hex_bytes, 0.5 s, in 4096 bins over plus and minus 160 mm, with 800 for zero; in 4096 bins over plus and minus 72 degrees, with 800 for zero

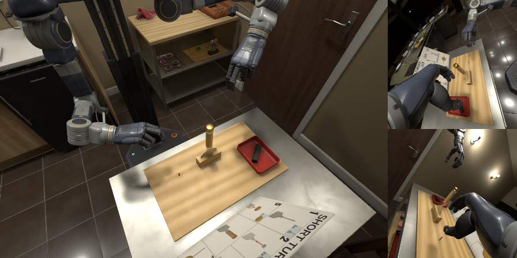R -159 546 386, 57 82 5, 81 -57 7, 44, tips 15 17 125, 24 76 126, 6 76 126, -10 40 66, -21 39 60. L 130 394 518, 0 100 0, 58 1 82, 60, tips 15 -9 125, 24 -84 125, 7 -84 126, -10 -40 66, -22 -39 59. Base. Camera 1521, -3 78 62, 100 4 0

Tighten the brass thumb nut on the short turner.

80080080080080080089180080080080080080080080080080080080080080080080E6F784F7FB7FD55D83A7FF7A480180084E80080085C800800800800800800800800800800
